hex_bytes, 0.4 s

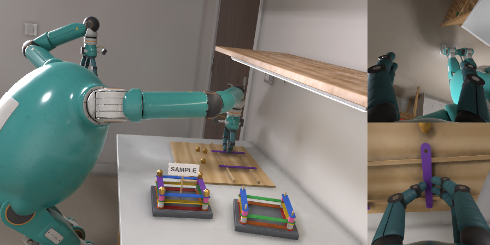R 246 503 1592, 0 100 0, -12 0 99, 8, tips 0 -13 146, 12 12 146, -12 12 146. L -410 301 1837, 0 100 -1, 57 -1 -82, 126, tips 0 75 145, 12 -74 147, -12 -74 147. Base. Camera 537, 3 25 97, 99 -11 0

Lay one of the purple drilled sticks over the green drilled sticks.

800800800800800800FFF8008447FD8007C27FF8007CC801800800800800800800000800800800800800800800800800800800800
